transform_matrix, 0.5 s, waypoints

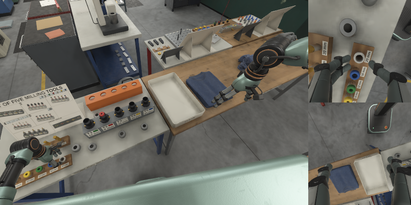R 394 -395 421, 0 0 -100, 0 100 0, 126, tips 0 -75 146, 12 74 147, -12 74 147. L 369 512 75, 0 0 -100, -89 -45 0, 41, tips 0 30 145, 12 -28 146, -12 -28 146. Base. Camera 124 -12 875, 56 -9 -82, -16 -99 0
right matrix: -1.000 0.000 -0.002 0.394 0.000 1.000 0.001 -0.395 0.002 0.001 -1.000 0.421; gripper: 0.126; thumb: 0.000 -0.075 0.146; index: 0.012 0.074 0.147; middle: -0.012 0.074 0.147
left matrix: 0.449 -0.894 -0.002 0.369 -0.894 -0.449 0.002 0.512 -0.003 0.000 -1.000 0.075; gripper: 0.041; thumb: 0.000 0.030 0.145; index: 0.012 -0.028 0.146; middle: -0.012 -0.028 0.146
base: 0.000 0.000 0.000

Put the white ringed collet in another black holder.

right matrix: -1.000 0.000 -0.001 0.394 0.000 1.000 0.001 -0.394 0.001 0.001 -1.000 0.421
left matrix: 0.448 -0.894 -0.001 0.370 -0.894 -0.448 0.004 0.511 -0.004 -0.001 -1.000 0.061; thumb: 0.000 0.029 0.145; middle: -0.012 -0.029 0.146
